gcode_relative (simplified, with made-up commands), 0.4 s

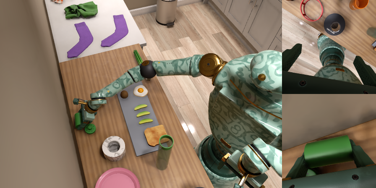R 610 -604 19, 55 -26 -80, -45 -89 -2, 74. L 391 132 364, 0 0 -100, 0 -100 0, 110. Base. Camera 799 119 1196, -39 -44 -81, -76 65 1

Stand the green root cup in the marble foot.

T1 G91 G1 X-13.6 Y9.2 Z45.9 A0.0 B0.0 C1.9 S70.0
